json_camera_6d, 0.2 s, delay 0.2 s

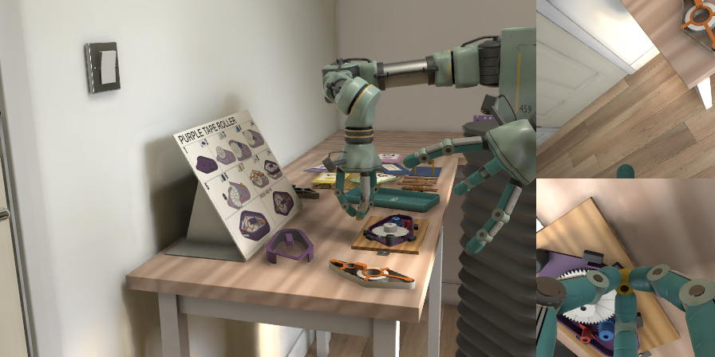R 194 69 1318, 3 97 23, -18 -22 96, 9, tips 0 -13 146, 10 6 146, -12 7 146. L 262 27 886, -68 57 46, 48 -14 87, 142, tips 0 82 147, 71 -41 147, -71 -41 147. Base. Camera 441, -4 -97 -23
{"right": {"position": [0.194, 0.069, 1.318], "rotation": [-0.984, 0.072, -0.165, -0.177, -0.223, 0.959], "gripper": 0.009, "thumb": [0.000, -0.013, 0.146], "index": [0.010, 0.006, 0.146], "middle": [-0.012, 0.007, 0.146]}, "left": {"position": [0.262, 0.027, 0.886], "rotation": [-0.561, -0.808, 0.179, 0.475, -0.137, 0.869], "gripper": 0.142, "thumb": [0.000, 0.082, 0.147], "index": [0.071, -0.041, 0.147], "middle": [-0.071, -0.041, 0.147]}, "base": [0.000, 0.000, 0.000]}

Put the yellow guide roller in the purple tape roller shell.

{"right": {"position": [0.275, 0.047, 1.378], "rotation": [-0.988, 0.070, -0.136, -0.149, -0.225, 0.963], "gripper": 0.000, "thumb": [0.000, -0.001, 0.140], "index": [-0.006, -0.003, 0.137], "middle": [0.005, -0.002, 0.137]}, "left": {"position": [0.262, 0.026, 0.886], "rotation": [-0.561, -0.808, 0.181, 0.475, -0.136, 0.869], "gripper": 0.142, "thumb": [0.000, 0.082, 0.147], "index": [0.071, -0.041, 0.147], "middle": [-0.071, -0.041, 0.147]}, "base": [0.000, 0.000, 0.000]}
